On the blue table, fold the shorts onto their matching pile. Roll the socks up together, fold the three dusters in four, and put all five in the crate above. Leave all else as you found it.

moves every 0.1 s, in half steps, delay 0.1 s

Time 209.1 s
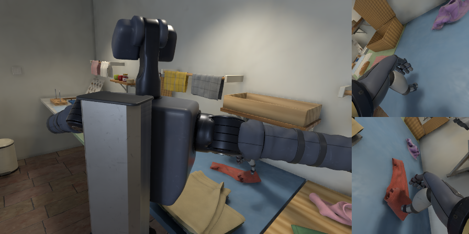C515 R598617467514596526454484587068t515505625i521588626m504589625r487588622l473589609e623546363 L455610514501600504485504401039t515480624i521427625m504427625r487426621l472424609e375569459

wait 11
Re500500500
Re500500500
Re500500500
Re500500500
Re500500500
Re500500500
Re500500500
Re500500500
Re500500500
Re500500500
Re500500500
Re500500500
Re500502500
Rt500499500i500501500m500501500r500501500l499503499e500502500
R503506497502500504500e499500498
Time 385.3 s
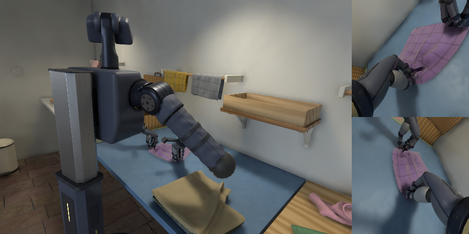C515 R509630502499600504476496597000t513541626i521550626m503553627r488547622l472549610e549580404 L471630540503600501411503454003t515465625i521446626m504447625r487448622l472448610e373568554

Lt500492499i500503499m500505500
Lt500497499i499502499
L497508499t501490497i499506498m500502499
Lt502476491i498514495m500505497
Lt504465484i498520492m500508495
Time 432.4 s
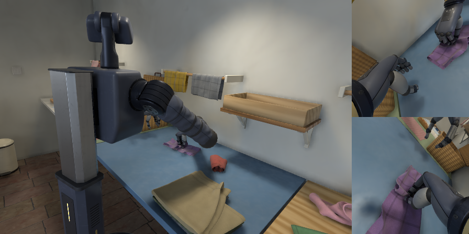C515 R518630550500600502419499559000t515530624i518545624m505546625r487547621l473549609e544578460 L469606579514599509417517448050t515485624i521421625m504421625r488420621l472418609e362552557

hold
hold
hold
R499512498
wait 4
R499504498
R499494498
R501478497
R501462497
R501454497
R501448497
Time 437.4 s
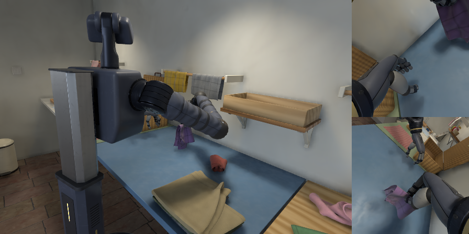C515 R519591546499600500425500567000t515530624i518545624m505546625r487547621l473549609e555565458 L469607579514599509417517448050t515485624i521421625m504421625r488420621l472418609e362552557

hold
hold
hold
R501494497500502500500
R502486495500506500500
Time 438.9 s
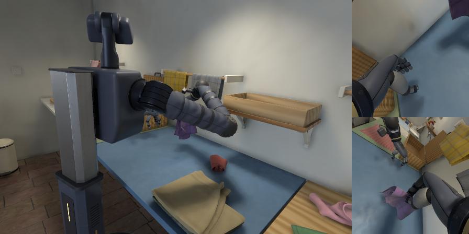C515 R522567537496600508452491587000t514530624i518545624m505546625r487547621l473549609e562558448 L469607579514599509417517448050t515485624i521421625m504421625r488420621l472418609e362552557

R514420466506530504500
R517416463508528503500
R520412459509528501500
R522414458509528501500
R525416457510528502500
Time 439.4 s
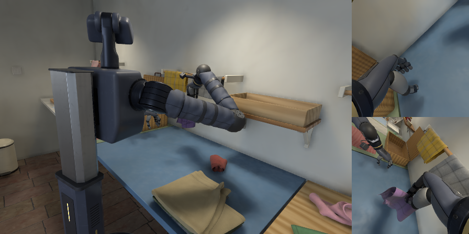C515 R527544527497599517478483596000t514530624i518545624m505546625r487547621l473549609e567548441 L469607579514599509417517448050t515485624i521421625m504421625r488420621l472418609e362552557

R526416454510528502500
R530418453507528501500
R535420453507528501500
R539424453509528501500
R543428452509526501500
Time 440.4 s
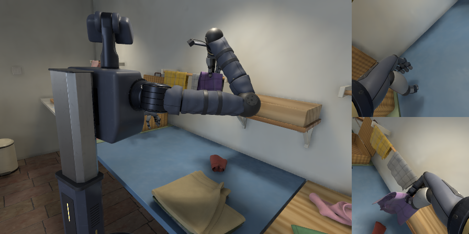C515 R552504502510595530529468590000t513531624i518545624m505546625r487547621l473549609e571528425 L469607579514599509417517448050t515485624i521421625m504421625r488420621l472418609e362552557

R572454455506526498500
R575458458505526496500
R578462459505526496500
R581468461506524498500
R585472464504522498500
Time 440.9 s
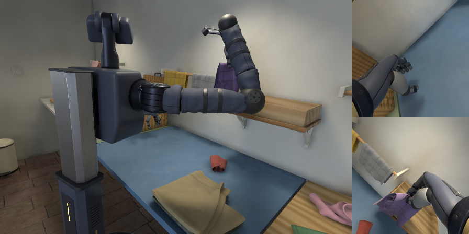C515 R573492490519593531549463579000t513531624i518545624m505546625r487547621l473549609e571524417 L469607579514599509417517448050t515485624i521421625m504421625r488420621l472418609e362552557

R589476469503518497500
R591482473503512497500
R592488477501510497500
R595492478501512497500
R594496482503512497500
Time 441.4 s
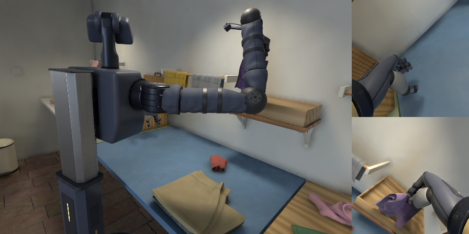C515 R599488483524592530558461571000t513531624i518545624m505546625r487547621l473549609e570523414 L469607579514599509417517448050t515485624i521421625m504421625r488420621l472418609e362552557

R593502485503512497500
R592508487503512497500
R590512493503512497500e500496500
R584518497501510497500
R575520499503508497500
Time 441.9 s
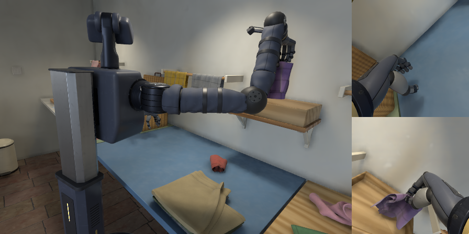C515 R624490479529591529565459564000t513531624i518545624m505546625r487547621l473549609e570523414 L469607579514599509417517448050t515485624i521421625m504421625r488420621l472418609e362552557

R567524504503506497500
R561526505
R554524505501502497500
R548524506502502495500
R540522507
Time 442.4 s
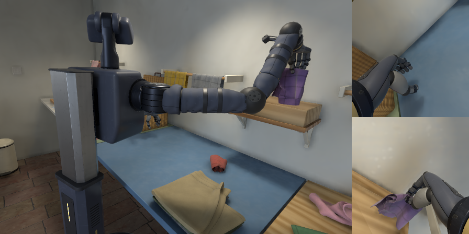C515 R641497481532590530566456562000t513531624i518545624m505546625r487547621l473549609e571524417 L469607579514599509417517448050t515485624i521421625m504421625r488420621l472418609e362552557

R535520505501502497500
R530518505
R526516504502502499500
R519510503
R512506502
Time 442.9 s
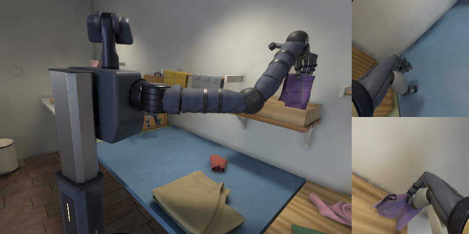C515 R649502482533589530566455560000t513531624i518545624m505546625r487547621l473549609e571525420 L469607579514599509417517448050t515485624i521421625m504421625r488420621l472418609e362552557

R507502501
hold
hold
R497500499
hold
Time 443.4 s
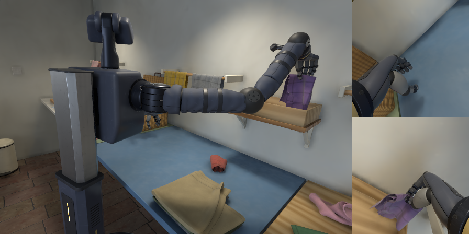C515 R650502482533589531566455560000t513531624i518545624m505546625r487547621l473549609e571525421 L469607579514599509417517448050t515485624i521421625m504421625r488420621l472418609e362552557

hold
hold
hold
hold
hold
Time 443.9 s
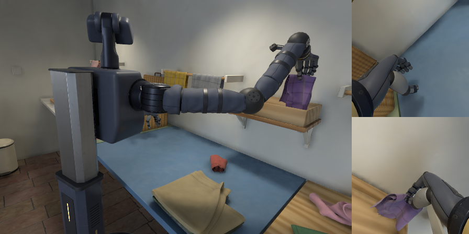C515 R650502482533589531566455560000t513531624i518545624m505546625r487547621l473549609e571525420 L469607579514599509417517448050t515485624i521421625m504421625r488420621l472418609e362552557

hold
hold
hold
hold
hold
hold
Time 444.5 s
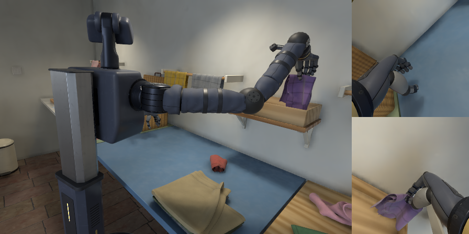C515 R650502482533589531566455560000t513531624i518545624m505546625r487547621l473549609e571525420 L469607579514599509417517448050t515485624i521421625m504421625r488420621l472418609e362552557

hold
R497500503500498500500
R493500505498496501500
R490500506498494501500
R488500507498490501500
R485500511497488499500
R481498512496486502500
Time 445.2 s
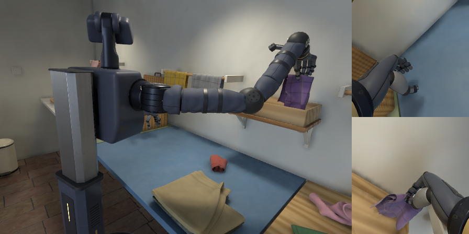C515 R647503484531590531562456565000t513531624i518545624m505546625r487547621l473549609e571525421 L469607579514599509417517448050t515485624i521421625m504421625r488420621l472418609e362552557

R478500516496484502500
R477500516496482502500
R473502518494480502500
R471500519494478502500
R468500522494476502500
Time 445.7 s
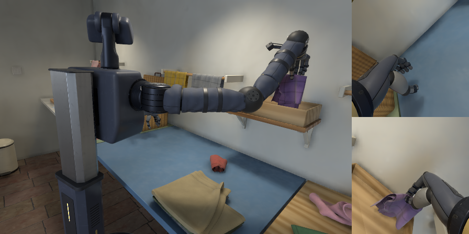C515 R641503488524592532551460576000t513531624i518545624m505546625r487547621l473549609e571524424 L469607579514599509417517448050t515485624i521421625m504421625r488420621l472418609e362552557

R465500525493474503500
R464500528492472501500
R462498529492470501500
R462498529493470503500
R462500529493470503500
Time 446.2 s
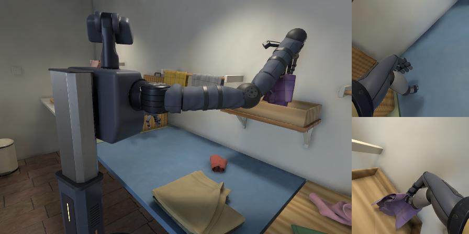C515 R631503495515594531529466589000t513531624i518545624m505546625r487547621l473549609e571520431 L469607579514599509417517448050t515485624i521421625m504421625r488420621l472418609e362552557

R460500530494470500500
R460498530496470500500
R461498531496470500500
R463500531495470498500
R461500531495470498500
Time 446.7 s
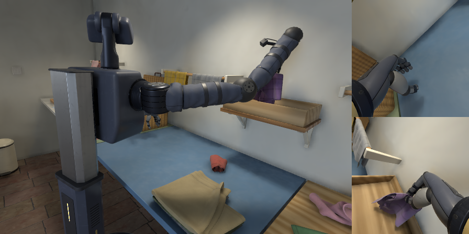C515 R620503504506596528502472596000t513531624i518545624m505546625r487547621l473549609e569516439 L469607579514599509417517448050t515485624i521421625m504421625r488420621l472418609e362552557

R461502531495470498500
R464502533495470498500
R464504533495470498500
R464508533495470498500
R466512534495470498500
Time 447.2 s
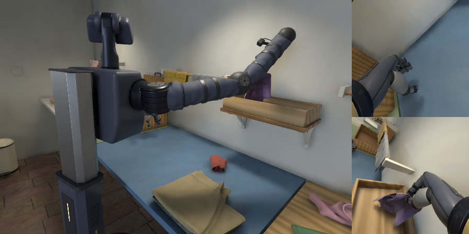C515 R609504512501597524474477594000t513531624i518545624m505546625r487547621l473549609e566511448 L469607579514599509417517448050t515485624i521421625m504421625r488420621l472418609e362552557

R466516534496472500500
R466520534496474500500
R470528532495478498500
R475536528496484495500
R486546512497490497500
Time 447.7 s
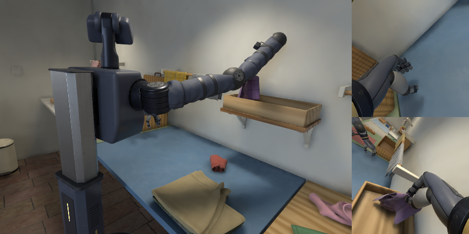C515 R600510522497598520452482586000t514531624i518545624m505546625r487547621l473549609e563511456 L469607579514599509417517448050t515485624i521421625m504421625r488420621l472418609e362552557

R501548493498494501500e512542482
R518542475
R526532463502500499500
R528520458504500498500
R531510455506500500500
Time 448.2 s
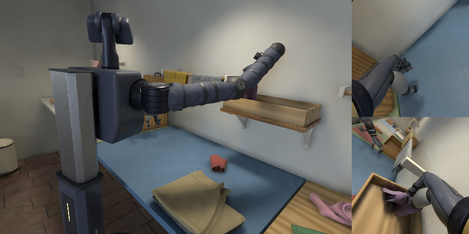C515 R603521517498598519448483584000t514531624i518545624m505546625r487547621l473549609e567520450 L469607579514599509417517448050t515485624i521421625m504421625r488420621l472418609e362552557

R530508453
R530510453504500498500
R531516455504500498500
R529522455
R526526459502502499500
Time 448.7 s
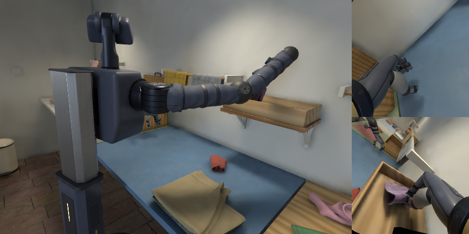C515 R612525504498597523448479583000t514531624i518545624m505546625r487547621l473549609e569521443 L469607579514599509417517448050t515485624i521421625m504421625r488420621l472418609e362552557

R525530461504502498500
R524532464
R521532467502500499500
R519532473502500499500
R518530475502500499500
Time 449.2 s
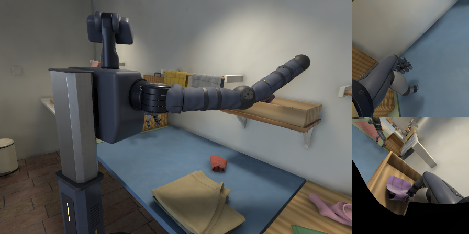C515 R618533494499597526449478583000t514531624i518545624m505546625r487547621l473549609e570526436 L469607579514599509417517448050t515485624i521421625m504421625r488420621l472418609e362552557

R515528479502500499500
R513528479502500499500
R512526482503500501500
R510522483
R509520485
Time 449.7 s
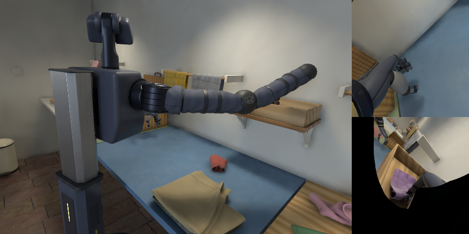C515 R622541489499596528449475582000t514531624i518545624m505546625r487547621l473549609e571529433 L469607579514599509417517448050t515485624i521421625m504421625r488420621l472418609e362552557

R506518489502500499500
R504516490
R505512491
R504510494501500502500
R503508497
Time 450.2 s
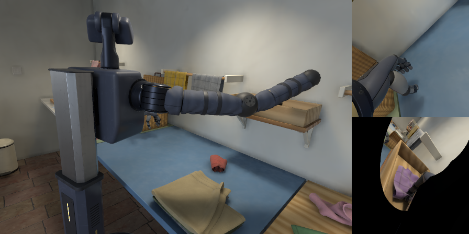C515 R624545486499596529449475582000t514531624i518545624m505546625r487547621l473549609e571530431 L469607579514599509417517448050t515485624i521421625m504421625r488420621l472418609e362552557

hold
hold
hold
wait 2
R501504497t503519494i502491496m500495497
R503502497497502499500t503513496i503498499m499502498r500506501l498505501
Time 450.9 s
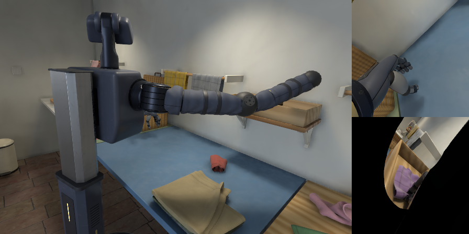C515 R624545486499596529449474582000t514531624i519545624m505546625r487547621l473549609e571530431 L469607579514599509417517448050t515485624i521421625m504421625r488420621l472418609e362552557

R503502497t502501499i502513502m500509499r499514501l498515501
R503500497497502499500t501493500i500524501m500520501r499521501l500519500
R501496497496502500500t500490501i500523501m500523502r500515500l500515499
R501494497496502500500i500516500m500516501r501508499l500510499
R501494497497502499500t500494501i500506500m500507500r501505499l501506499
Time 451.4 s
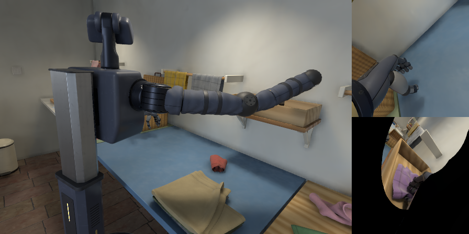C515 R625545485500597526450477584030t515524624i521570625m504570626r487567622l471569609e571529431 L469607579514599509417517448050t515485624i521421625m504421625r488420621l472418609e362552557

R501494497497502499500i500501500m500501499
Rt500499500l501502500
R500498500499500498500t500501500
R500498500r500501500
hold
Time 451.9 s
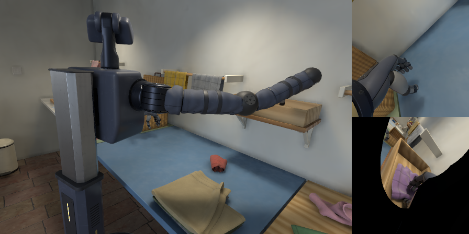C515 R625544484502597525451479585033t515522625i521571625m504571625r487570621l473573609e571529431 L469607579514599509417517448050t515485624i521421625m504421625r488420621l472418609e362552557

hold
hold
R498494501498502501500
R498486501497504499500
R496480500497504499500
R496476500497506499500
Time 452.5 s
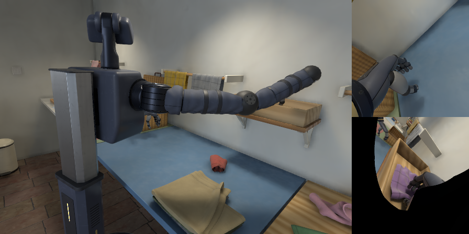C515 R625542484502597523453481586033t515523625i521571625m504571625r487571622l473573609e571529431 L469607579514599509417517448050t515485624i521421625m504421625r488420621l472418609e362552557

R497474499497506499500
R497474499499506498500
R498480501499504498500
R498486501497504499500
R498492501
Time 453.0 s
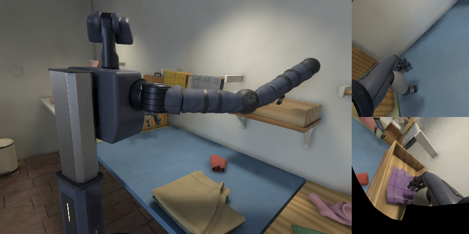C515 R624536484505598521457483589033t515523625i521571625m504571625r487571622l473573609e571527430 L469607579514599509417517448050t515485624i521421625m504421625r488420621l472418609e362552557

R499498498500500500500
hold
hold
R500500500
hold
R499498503
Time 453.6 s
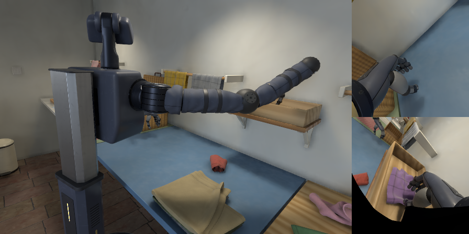C515 R624536484505598521457483589033t515523625i521571625m504571625r487571622l473573609e571527430 L469607579514599509417517448050t515485624i521421625m504421625r488420621l472418609e362552557

R494498511
R490498524497498497500
R485498537494496496500e499492518
R480496550492494497500
R476500556491494495500
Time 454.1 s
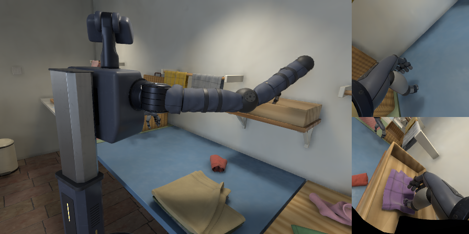C515 R621535492506598517454487588033t515523625i521571625m504571625r487571622l473573609e571526434 L469606579514599509417517448050t515485624i521421625m504421625r488420621l472418609e362552557

R476506556491494495500
R478512555494492496500
R479516552494490496500
R479520548493490494500
R482520545494492496500
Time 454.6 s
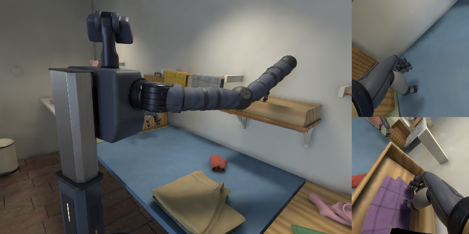C515 R615539506510599511447496585033t515523625i521571625m504571625r487571622l473573609e569527444 L469607579514599509417517448050t515485624i521421625m504421625r488420621l472418609e362552557

R486518534495494498500
R490512522497496497500
R495506509
hold
hold
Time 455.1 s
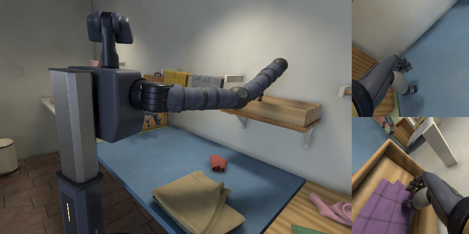C515 R613542511511599508444500583033t515523625i521571625m504571625r487571622l473573609e568527447 L469607579514599509417517448050t515485624i521421625m504421625r488420621l472418609e362552557

hold
R500502500t500502500i500498500m500498500r500498500l500498500
R499506498t500506499m500499500
R498508496t500502500i500498500m500498500
R498510494t500505499i500498499
